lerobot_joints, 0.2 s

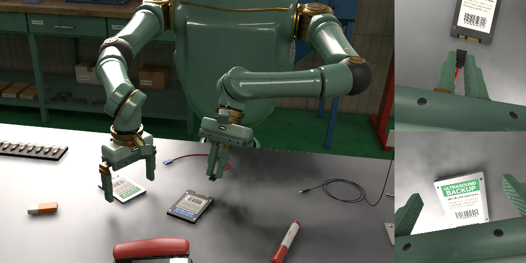R joints 92 10 -78 42 -139 108 -62, 667 -143 30, -1 0 -100, 86 -52 -1, 110. L joints 92 23 -89 97 -151 88 37, 593 41 50, 45 -13 -88, -26 -96 0, 13. Torso joints 229. Camera 1429 174 595, -87 -18 -46, -22 98 2
{"right_j1.pos": 91.9, "right_j2.pos": 10.1, "right_j3.pos": -77.9, "right_j4.pos": 42.5, "right_j5.pos": -139.4, "right_j6.pos": 108.4, "right_j7.pos": -62.3, "right_grip.pos": 100, "left_j1.pos": 92.1, "left_j2.pos": 22.9, "left_j3.pos": -89.3, "left_j4.pos": 97.2, "left_j5.pos": -150.6, "left_j6.pos": 88.1, "left_j7.pos": 37.3, "left_grip.pos": 12, "t1.pos": 229.2}

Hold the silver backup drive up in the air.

{"right_j1.pos": 90.6, "right_j2.pos": 9.3, "right_j3.pos": -77.7, "right_j4.pos": 41.0, "right_j5.pos": -139.4, "right_j6.pos": 106.4, "right_j7.pos": -62.1, "right_grip.pos": 82, "left_j1.pos": 92.1, "left_j2.pos": 22.9, "left_j3.pos": -89.3, "left_j4.pos": 97.2, "left_j5.pos": -150.6, "left_j6.pos": 88.1, "left_j7.pos": 37.3, "left_grip.pos": 0, "t1.pos": 229.2}
